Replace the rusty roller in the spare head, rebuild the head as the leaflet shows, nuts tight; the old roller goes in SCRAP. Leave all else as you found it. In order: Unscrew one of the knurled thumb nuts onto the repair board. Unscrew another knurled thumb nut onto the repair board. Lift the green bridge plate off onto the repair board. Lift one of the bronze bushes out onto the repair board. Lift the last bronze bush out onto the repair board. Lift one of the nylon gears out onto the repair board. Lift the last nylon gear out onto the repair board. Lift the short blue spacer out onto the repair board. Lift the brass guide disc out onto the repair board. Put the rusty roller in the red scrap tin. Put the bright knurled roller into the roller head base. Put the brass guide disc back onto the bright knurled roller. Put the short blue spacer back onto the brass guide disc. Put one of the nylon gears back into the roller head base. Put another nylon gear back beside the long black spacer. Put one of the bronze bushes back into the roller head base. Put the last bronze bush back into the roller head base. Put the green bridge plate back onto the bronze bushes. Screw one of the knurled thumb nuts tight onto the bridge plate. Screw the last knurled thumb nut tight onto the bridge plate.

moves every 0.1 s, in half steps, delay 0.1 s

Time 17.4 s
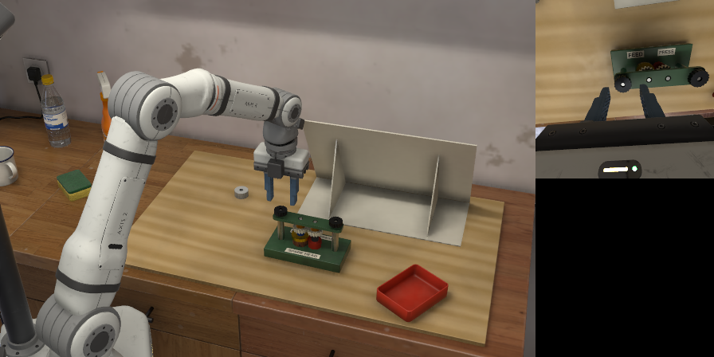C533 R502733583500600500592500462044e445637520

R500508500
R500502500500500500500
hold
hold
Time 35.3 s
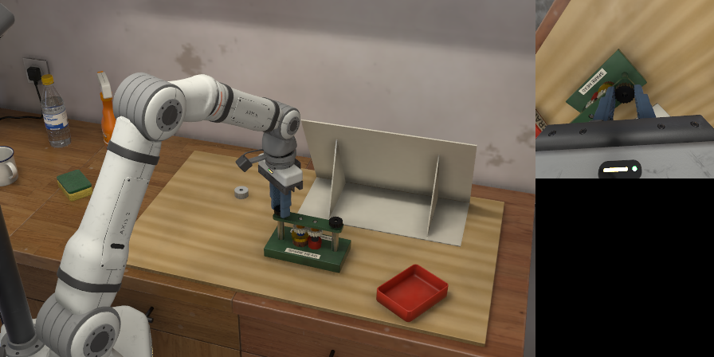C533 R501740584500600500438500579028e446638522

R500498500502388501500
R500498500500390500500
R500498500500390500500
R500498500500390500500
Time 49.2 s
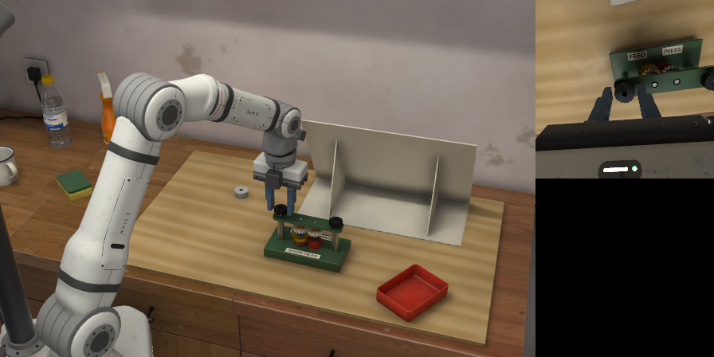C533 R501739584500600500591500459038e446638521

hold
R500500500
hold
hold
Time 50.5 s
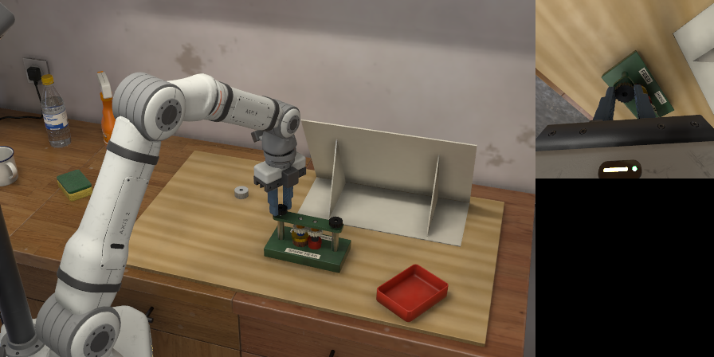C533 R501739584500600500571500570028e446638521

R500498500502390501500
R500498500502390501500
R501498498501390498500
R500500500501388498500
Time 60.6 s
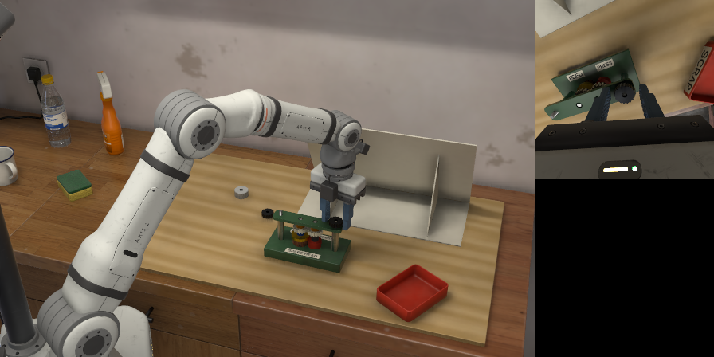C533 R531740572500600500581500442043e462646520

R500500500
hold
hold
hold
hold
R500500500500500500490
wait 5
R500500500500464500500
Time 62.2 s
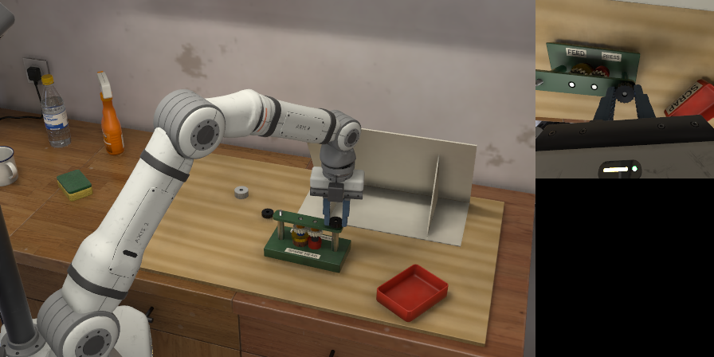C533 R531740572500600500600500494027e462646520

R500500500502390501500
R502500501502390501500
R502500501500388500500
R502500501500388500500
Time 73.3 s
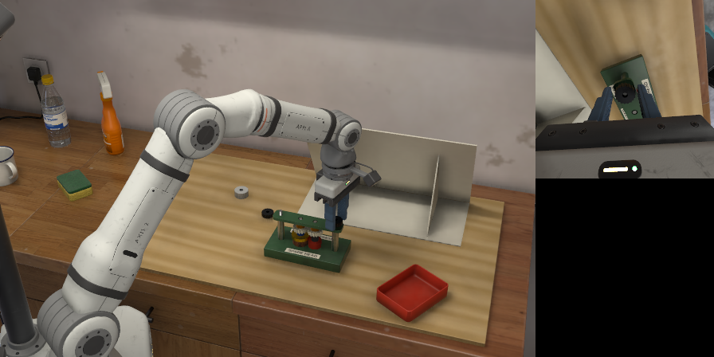C533 R531740572500600500432500426038e462646520

R500500500500610500500
R500498500500610500500
R500498500499610502500
R500500500499610502500
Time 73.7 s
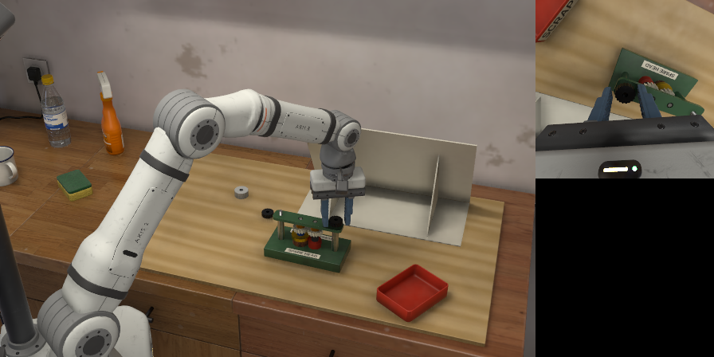C533 R531740572500600500401500511038e462646520

R500500500500612500500
R498500499500612500500
R498498499500610500500
R500500500500610500500
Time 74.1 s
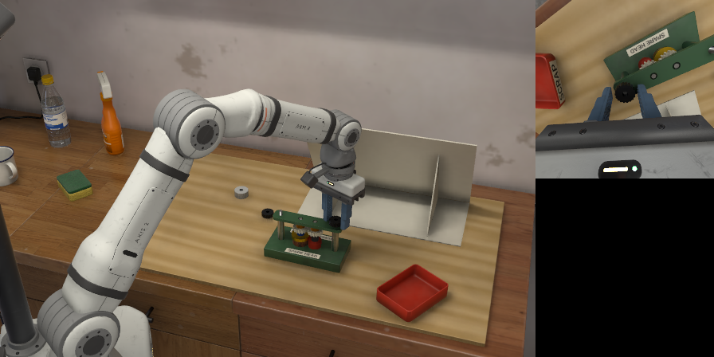C533 R531740572500600500442500581038e462646520

R500500500500610500500
R500500500499610502500
R500500500499610502500
R500500500500612500500
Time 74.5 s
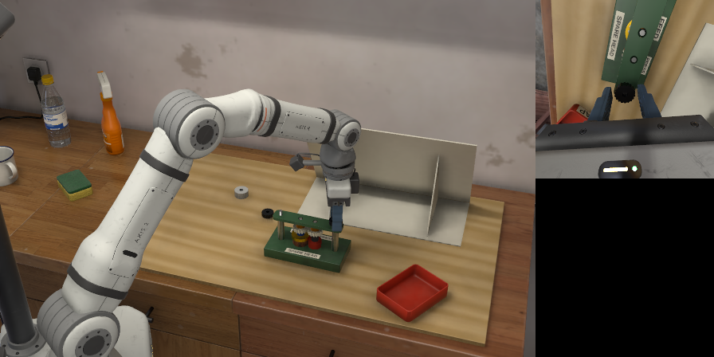C533 R531740572500600500511500599038e462646520

R498498499500612500500
R498498499500610500500
R500500500500610500500
R500500500500610500500
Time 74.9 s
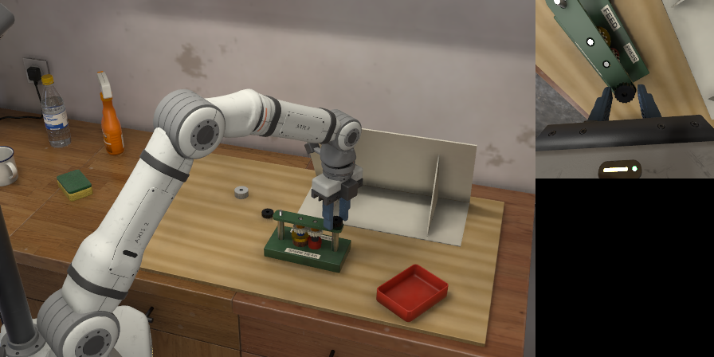C533 R531740572500600500581500558038e462646520

R500500500500610500500
R500500500500610500500
R500500500500602500500
R500498500500586500500
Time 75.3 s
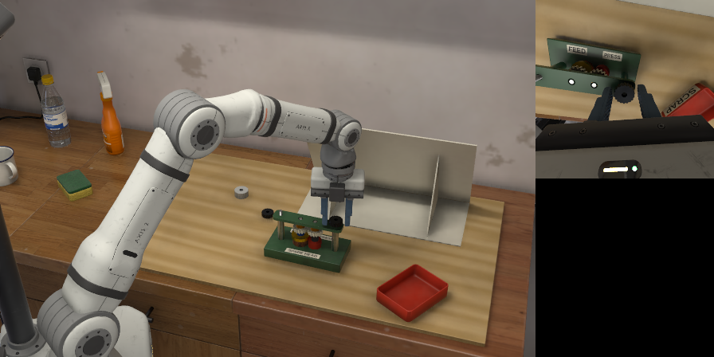C533 R531740572500600500598500479038e462646520

R500498500500550500500
R500500500500518500500
hold
R500500500500500500486
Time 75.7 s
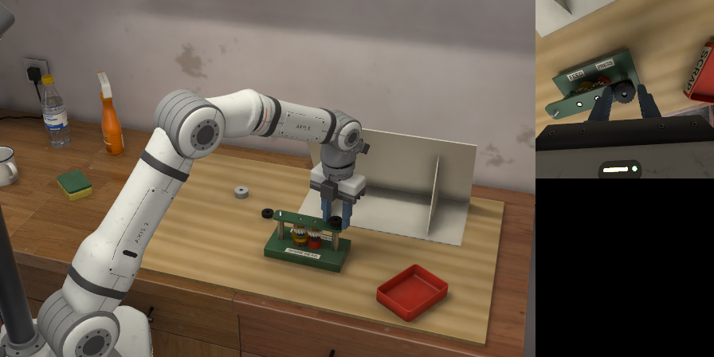C533 R531740572500600500581500441038e462646520

hold
hold
hold
hold
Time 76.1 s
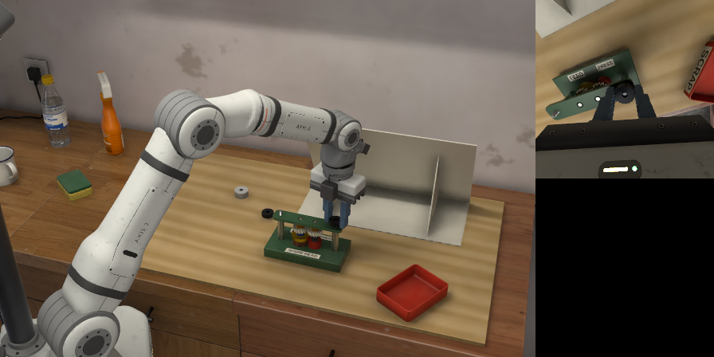C533 R531740572500600500581500441029e462646520

hold
R501500498500500500494
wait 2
R501498498500462500500
R501498498500424500500
R501498498500404500500
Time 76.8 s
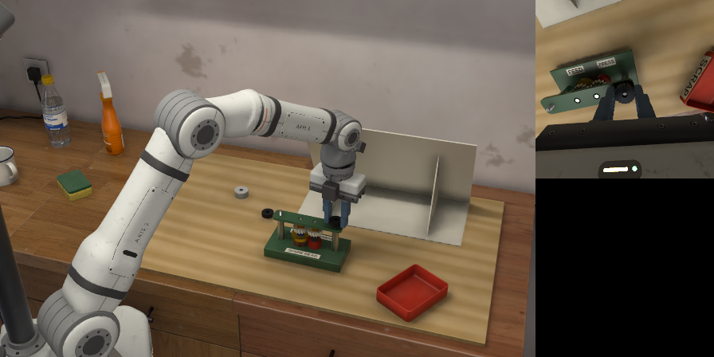C533 R531740572500600500591500458028e462646520

R501498498500394500500
R501498498501388498500
R501498498501388498500
R502498499500388500500
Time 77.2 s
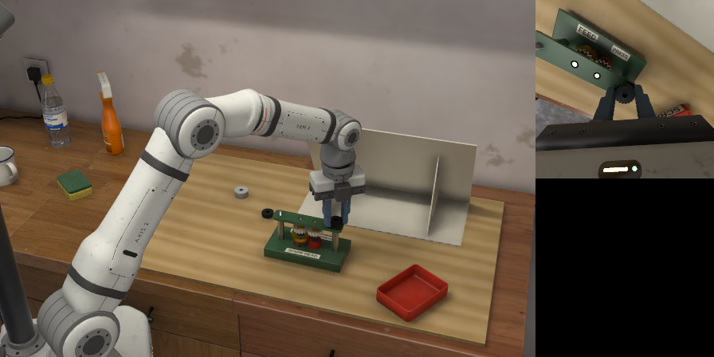C533 R531740572500600500594500535028e462646520

R502498499500388500500
R502498499501388498500
R502498499501388498500
R502498499501388498500
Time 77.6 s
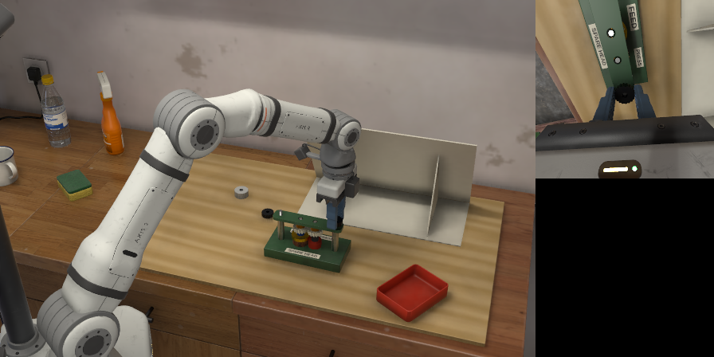C533 R531740572500600500537501593028e462646520

R502498499502388499500
R502498501502388501500
R502498501500388500500
R502498501501388498500
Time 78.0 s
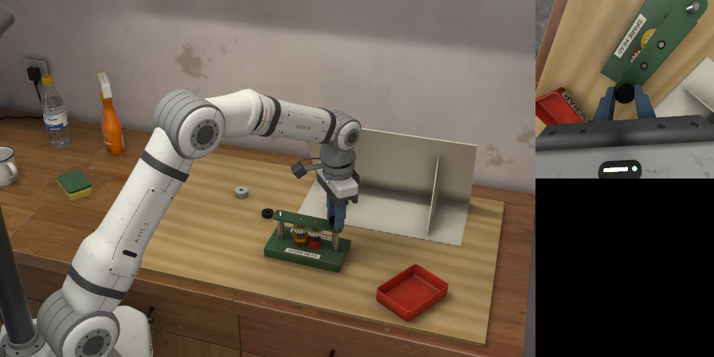C533 R531740572500600499456500590028e462646520

R502498501502388499500
R502498501502388499500
R502498501500388500500
R501498502500388500500
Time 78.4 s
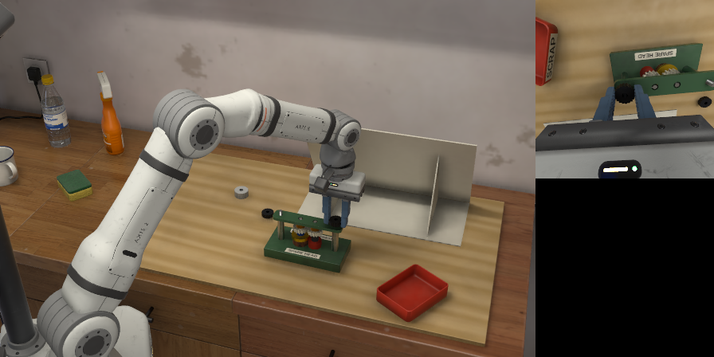C533 R531740572500600500404500527028e462646520

R501498502502388499500
R501498502502390499500
R501498502500390500500
R499498502501390498500
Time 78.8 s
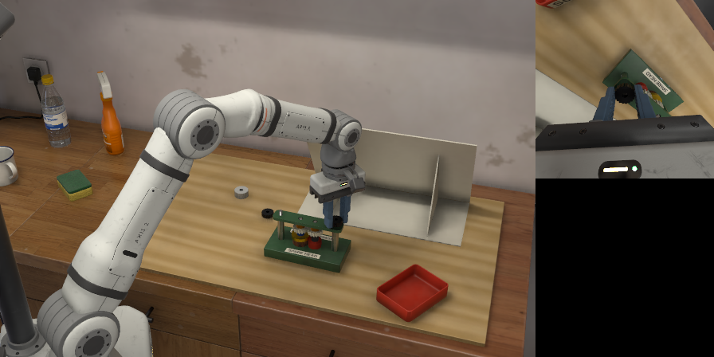C533 R531740572500600500416500446028e462646520

R499498502502390499500
R499498502500388500500
R500498500500390500500
R500498500502400501500
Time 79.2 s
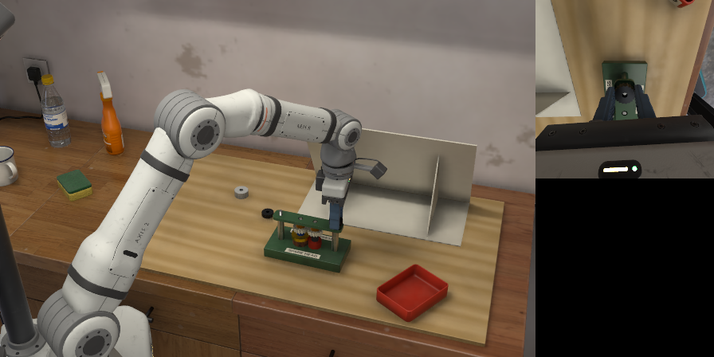C533 R531740572500600499484499401028e462646520

R500498500502414501510
R500498500502448501509
hold
R500500500500498500500
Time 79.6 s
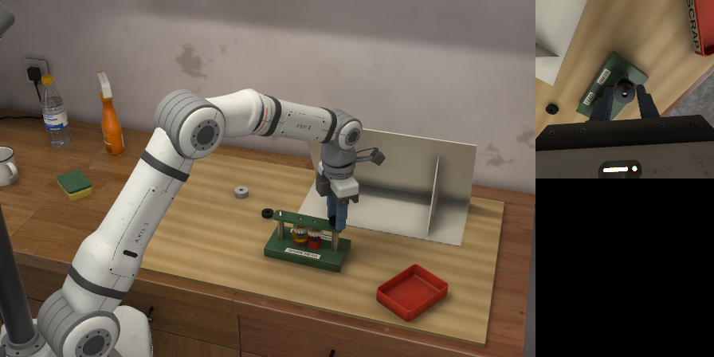C533 R531740572500600500534500406037e462646520

hold
R498500499
hold
hold
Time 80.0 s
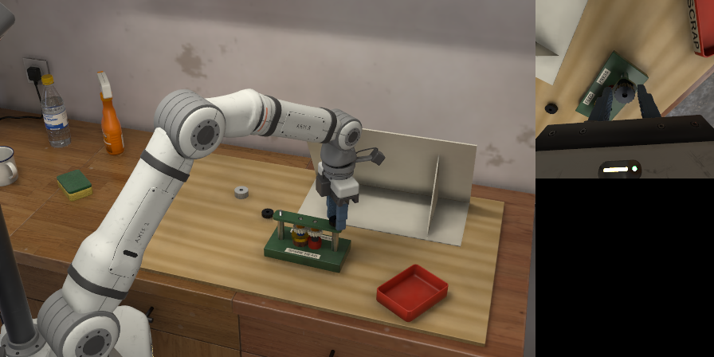C533 R531740572500600500535500406037e462646520

hold
R500500500500536500500
R500500500500574500500
R500500500500596500500
R500500500500606500500
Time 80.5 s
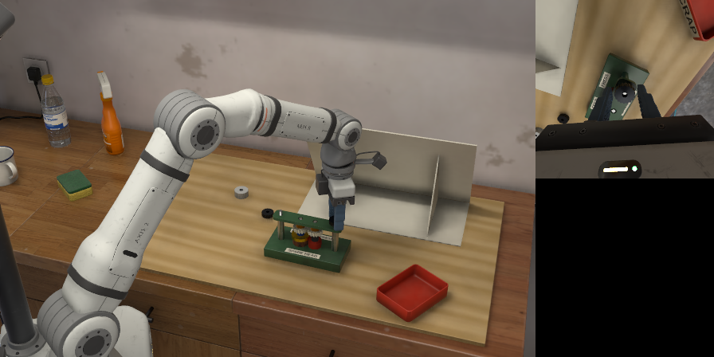C533 R531740572500600500508500400037e462646520

R500498500500610500500
R500498500500610500500
R500500500500610500500
R500500500500610500500
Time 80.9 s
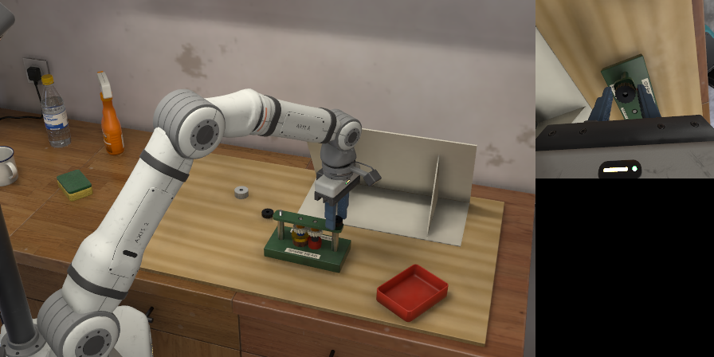C533 R531740572500600500433500426037e462646520

R500500500499612502500
R498498499499612502500
R500500500500610500500
R500500500500610500500
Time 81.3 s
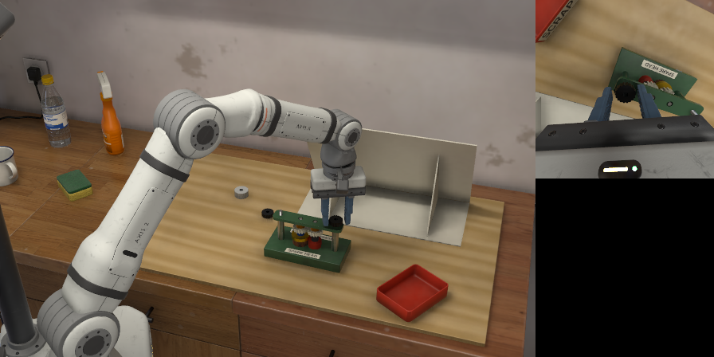C533 R531740572500600500400500501037e462646520

R500500500499610502500
R500500500499610502500
R500500500500610500500
R498498499500610500500
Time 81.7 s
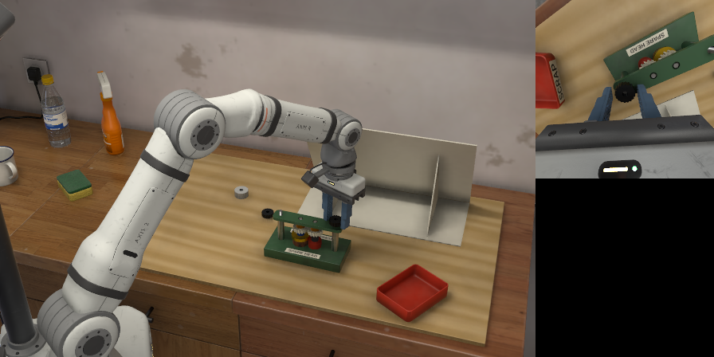C533 R531740572500600500433500575037e462646520

R498498499500612500500
R500500500499612502500
R500500500499610502500
R500500500500610500500
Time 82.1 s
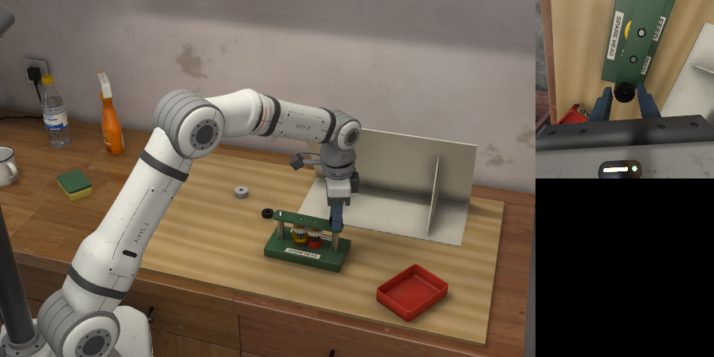C533 R531740572500600500511500599037e462646520

R498500499500610500500
R498498499500610500500
R500498500500612500500
R500500500500612500500
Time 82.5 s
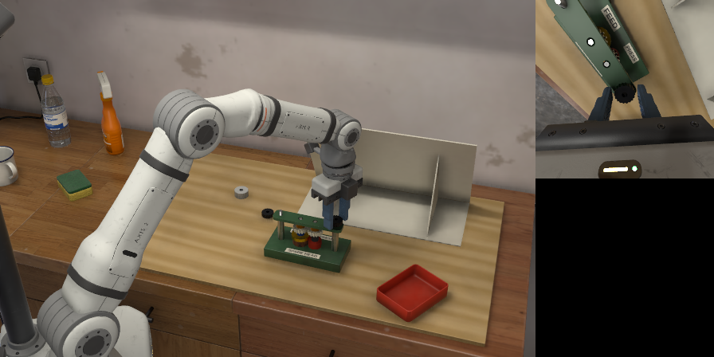C533 R531740572500600500587500550037e462646520

R500500500499610502500
R500500500499608502500
R500500500500600500500
R500500500500586500500
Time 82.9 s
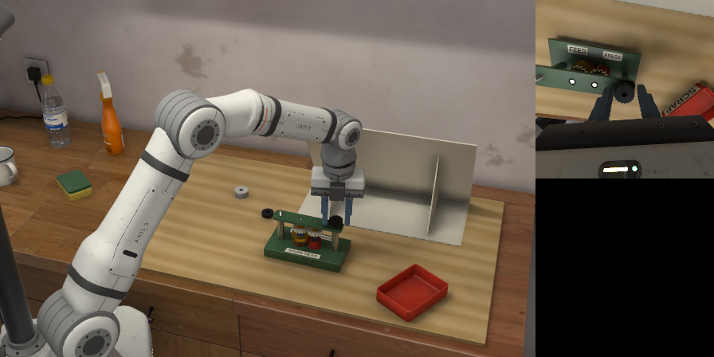C533 R531740572499600500598501479037e462646520

R500498500500552500500
hold
hold
R498500499500500500487
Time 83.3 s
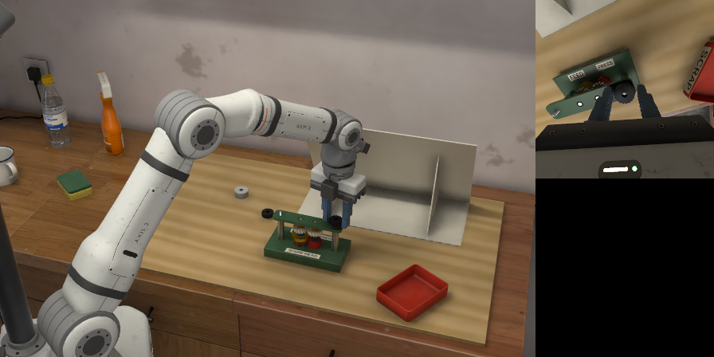C533 R531740572500600500581500442037e462646520

hold
hold
hold
hold
hold
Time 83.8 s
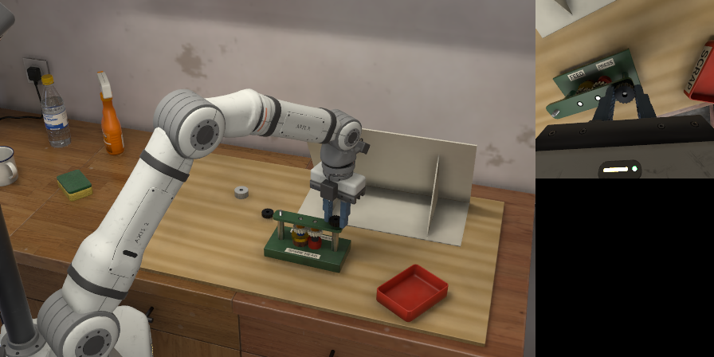C533 R531740572500600500581500442028e462646520

R500500500500500500494
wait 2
R500500500500462500500
R500498500500424500500
R500498500501404498500
R500498500501396498500
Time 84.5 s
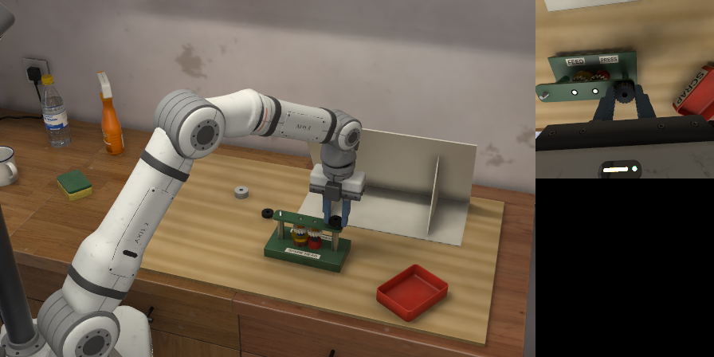C533 R531740572500600500597500475028e462646520

R500498500500390500500
R501498498501388498500
R502498499501390498500
R502498499500390500500
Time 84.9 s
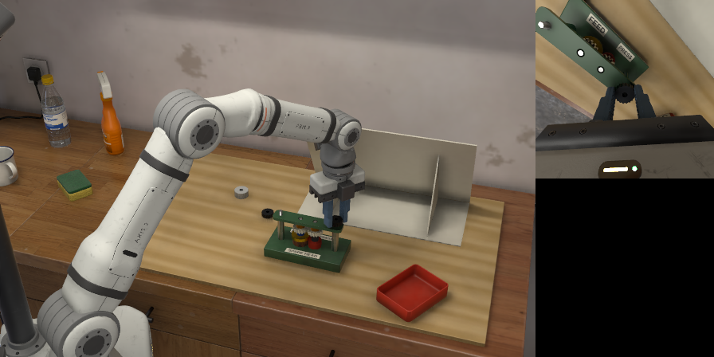C533 R531740572500600500584500555028e462646520

R502498499501390498500
R502498501501390498500
R502498501501388498500
R502498501501388498500
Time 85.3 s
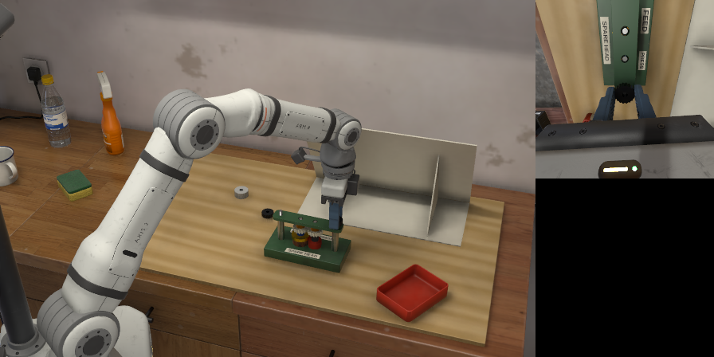C533 R531740572500600500516500599028e462646520

R502498501501390498500
R502498501502390501500
R502498501502390501500
R502498501502390499500
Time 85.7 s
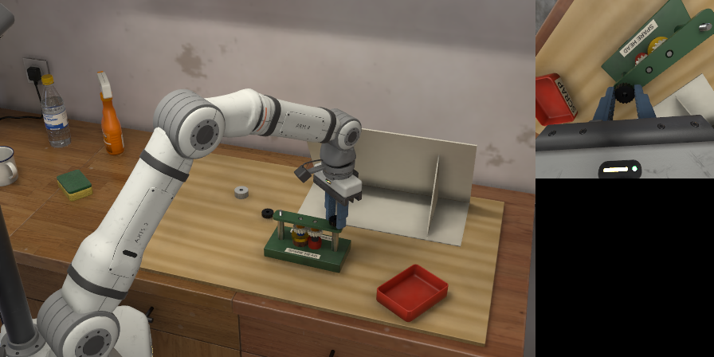C533 R531740572500600499437500578028e462646520

R502498501502388499500
R502498501501388498500
R502498501500390500500
R502498501500390500500
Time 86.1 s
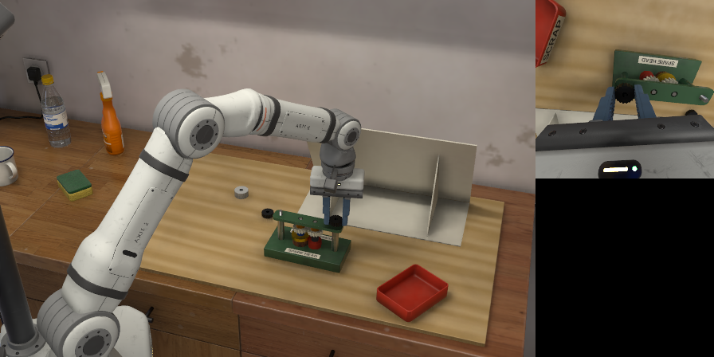C533 R531739572500600500400500505028e462646520

R502498501502390499500
R502498501502390499500
R502498501501390498500
R500498500501388498500
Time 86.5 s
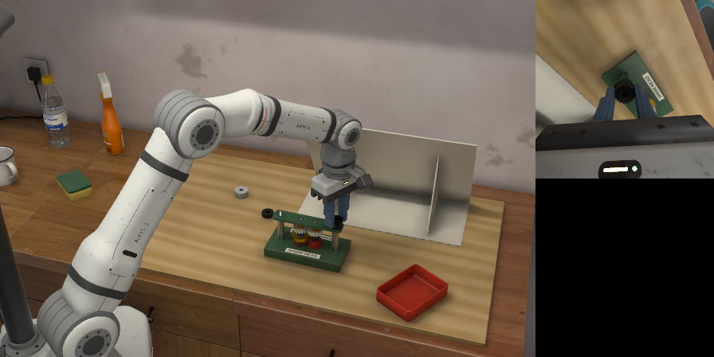C533 R531739572500600500429500430028e462646520

R500498500501388498500
R500498500501392498500
R500498500502400501500
R500498500502414501510
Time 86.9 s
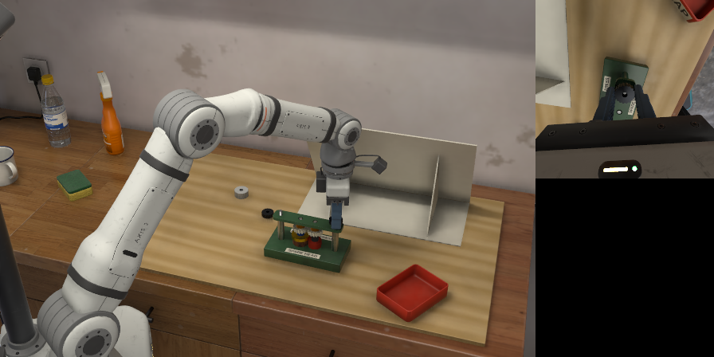C533 R531739572500600500503500400028e462646520

R500498500502448499509
R500498500501482498500
hold
hold
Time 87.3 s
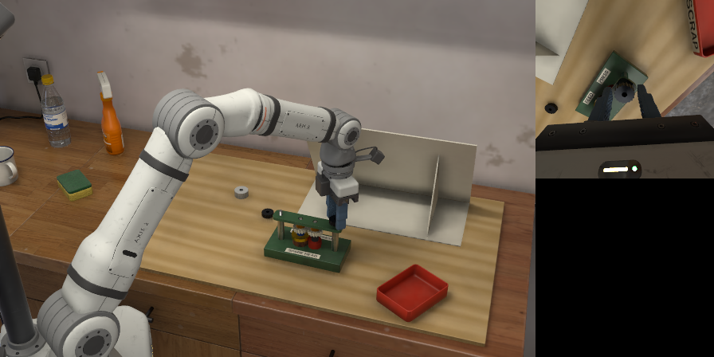C533 R531739572500600500535500406037e462646520

hold
hold
R500500500
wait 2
R500500500500536500500
R500500500500574500500
R500500500500596500500
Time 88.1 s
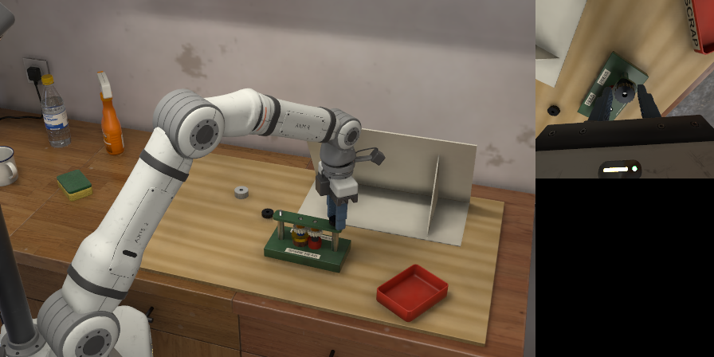C533 R531739572500600500524500403037e462646520

R498500499500606500500
R498498499499610502500
R500498500500610500500
R500500500500610500500
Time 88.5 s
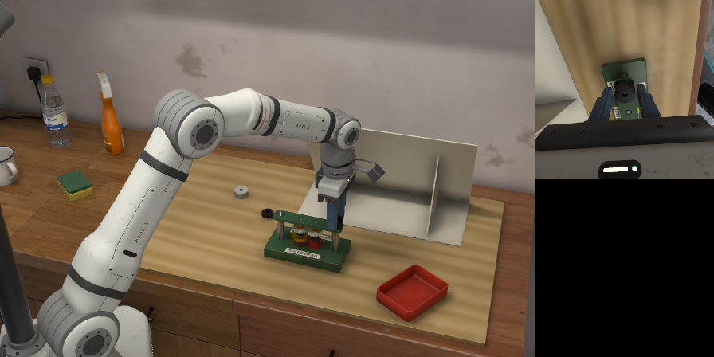C533 R531739572500600500450500414037e462646520

R500500500500610500500
R500500500500610500500
R500500500500610500500
R500498500500612500500
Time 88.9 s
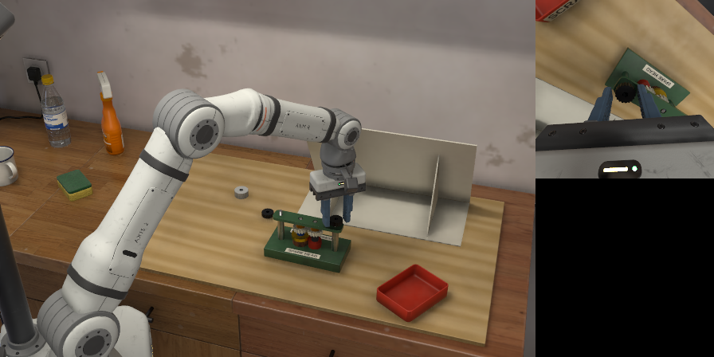C533 R531739572500600500402500479037e462646520

R500498500500612500500
R500500500499610502500
R498500499499610502500
R500500500500610500500
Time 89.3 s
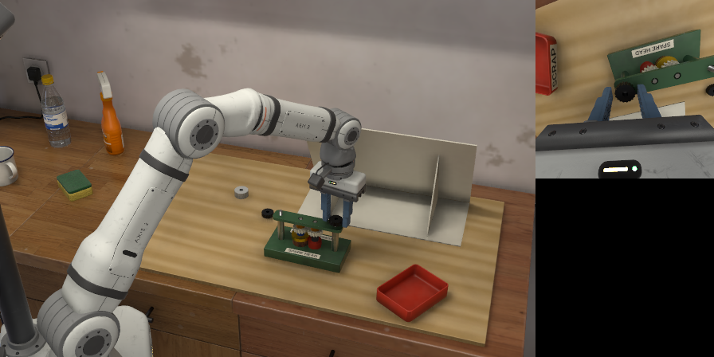C533 R531739572500600500419500559037e462646520

R500500500500610500500
R498500499500610500500
R500500500500612500500
R500498500500612500500
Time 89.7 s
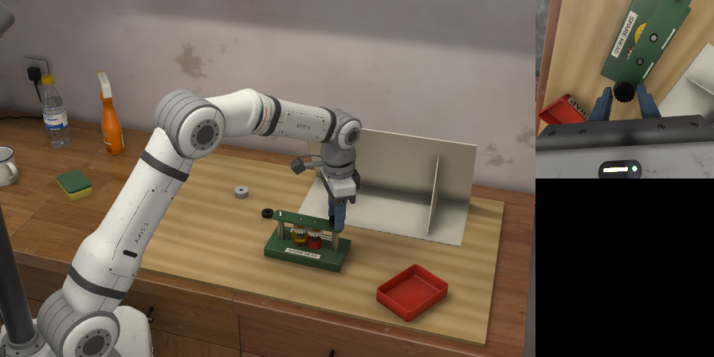C533 R531739572500600500490500599037e462646520

R500498500500610500500
R500500500500610500500
R498500499500610500500
R498500499500610500500
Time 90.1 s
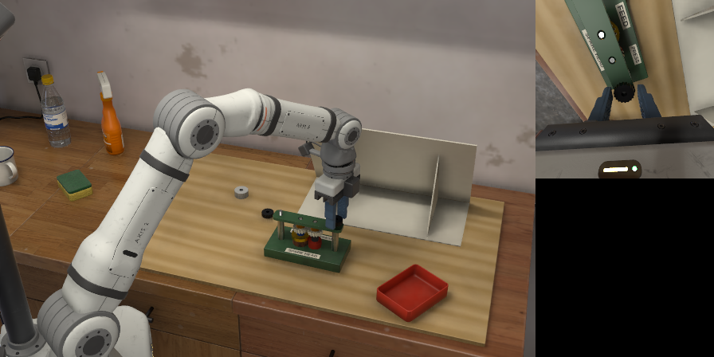C533 R531739572500600500567500574037e462646520

R500498500500610500500
R500500500500612500500
R500500500500610500500
R500500500500600500500
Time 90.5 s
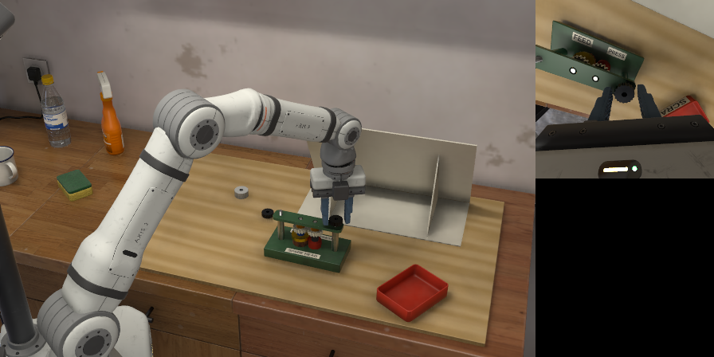C533 R531739572500600500600500500037e462646520

R500498500500586500500
R500500500500552500500
hold
R500500500500502500500
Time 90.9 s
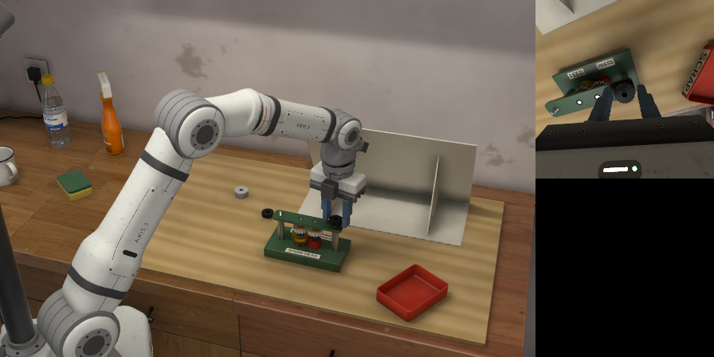C533 R531739572500600500582500442037e462646520

R500498500500500500487
hold
hold
hold
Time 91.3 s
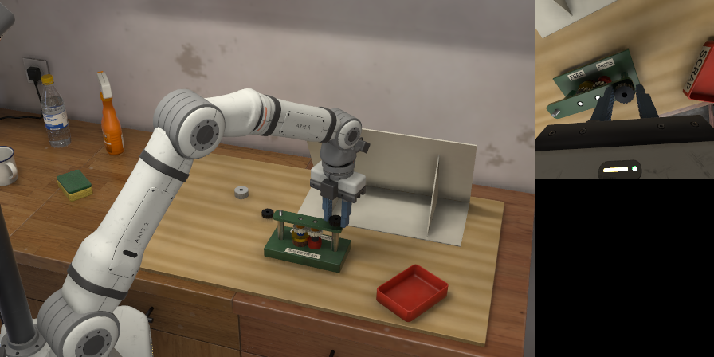C533 R531739572500600500581500442029e462646520

R501500498
hold
R501500498500500500494
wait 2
R501500498500462500500
R501500498500424500500
R501500498500404500500
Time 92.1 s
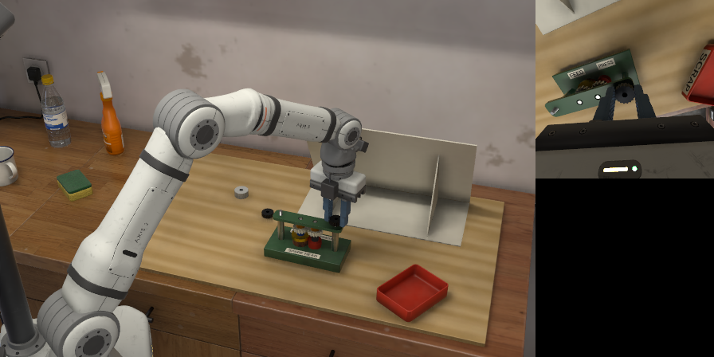C533 R531739572500600500587500451028e462646520

R501500498500394500500
R501500498500388500500
R501498498500388500500
R501498498500388500500
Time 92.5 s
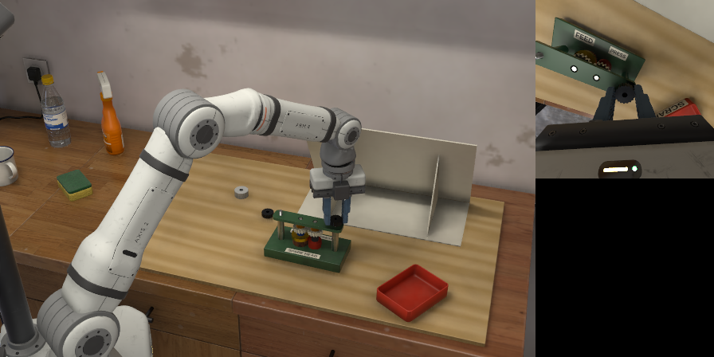C533 R531739572500600500597500525028e462646520

R502498499500388500500
R502498499502388501500
R502498499502388499500
R502498499501388498500
